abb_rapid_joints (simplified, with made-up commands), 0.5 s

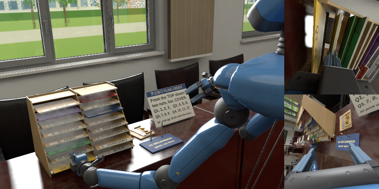R joints 4 32 121 50 -105 -150, 589 -87 1031, 49 70 -51, 25 -68 -69, 94. L joints 40 31 58 90 -40 0, 713 564 836, 100 0 0, 0 0 100, 5. Torso joints 501. Base. Camera -483 953 1509, 79 -53 -30, -57 -82 -3
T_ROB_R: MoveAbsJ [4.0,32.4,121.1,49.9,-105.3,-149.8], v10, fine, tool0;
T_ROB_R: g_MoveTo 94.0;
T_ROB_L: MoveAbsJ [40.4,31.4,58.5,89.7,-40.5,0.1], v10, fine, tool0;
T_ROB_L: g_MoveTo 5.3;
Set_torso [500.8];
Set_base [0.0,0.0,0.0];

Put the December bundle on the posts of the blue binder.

T_ROB_R: MoveAbsJ [4.1,32.4,121.2,49.9,-105.3,-149.8], v10, fine, tool0;
T_ROB_L: MoveAbsJ [43.5,24.9,69.6,85.3,-43.7,6.5], v100, fine, tool0;
T_ROB_L: g_MoveTo 0.4;
Set_base [0.0,-0.1,0.0];
